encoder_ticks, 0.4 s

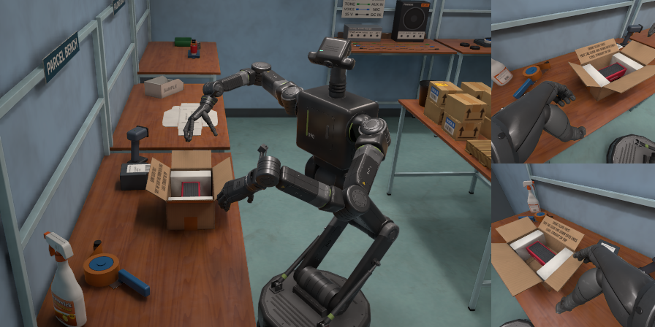R joints 68 104 -67 119 110 -41 27, 380 -380 229, 5 55 -83, 99 -13 -2, 96, tips 15 -12 123, 21 104 125, 4 106 126, -13 107 121, -29 105 102. L joints 64 31 -35 77 85 -87 6, 539 133 215, -36 -38 -85, -78 62 6, 61, tips 15 -9 125, 21 -85 126, 4 -85 125, -12 -85 122, -26 -81 111. Torso joints 291. Base. Camera 1333 1306 1012, -52 -74 -42, -83 56 3
2821,3235,1283,3396,3305,1580,2355,96,15,-12,123,21,104,125,4,106,126,-13,107,121,-29,105,102,2773,2399,1650,2929,3020,1059,2111,61,15,-9,125,21,-85,126,4,-85,125,-12,-85,122,-26,-81,111,291,0,0,2048

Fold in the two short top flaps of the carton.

2907,3270,1030,3311,3588,1639,1964,96,15,-13,123,21,106,124,4,106,126,-13,107,121,-29,105,102,2851,2210,1634,2543,3069,1058,1849,60,15,-9,124,21,-85,126,4,-85,125,-12,-85,122,-27,-87,109,291,0,0,2048
